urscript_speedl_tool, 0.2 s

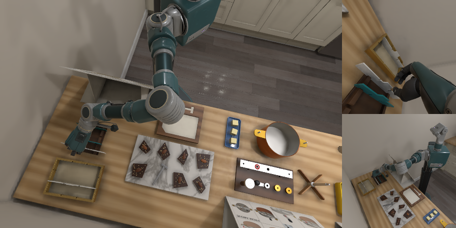R -357 849 154, -48 88 1, -23 -11 -97, 13, tips 15 33 124, 23 61 126, 7 61 125, -10 40 66, -21 39 60. Base. Camera 935, 7 93 35, 100 -7 0

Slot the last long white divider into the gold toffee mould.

speedl(in_tool([0.007, -0.006, 0.019, 0.00, 0.00, 0.00]), a=5)
rq_move(218)
set_thumb([0.000, 0.000, 0.000])
set_index([0.000, 0.000, 0.000])
set_middle([0.000, 0.000, 0.000])
set_ring([0.000, 0.000, 0.000])
set_little([0.000, 0.000, 0.000])
set_base([0.000, 0.000, 0.00])
